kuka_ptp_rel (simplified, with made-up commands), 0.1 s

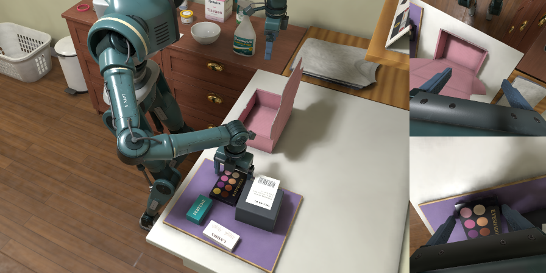R joints 45 56 -61 97 -114 84 -42, 437 -317 33, -1 0 -100, 98 -21 -1, 102. L joints 105 22 -92 87 -76 94 -114, 477 60 303, 0 0 -100, 0 100 0, 110. Torso joints 453. Base. Camera 560 -1064 1027, -19 66 -73, 96 27 -1

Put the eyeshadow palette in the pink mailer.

R: PTP_REL {A1 -0.06, A2 -0.19, A3 -0.09, A4 -0.34, A5 -0.12, A6 -0.18, A7 -0.12}
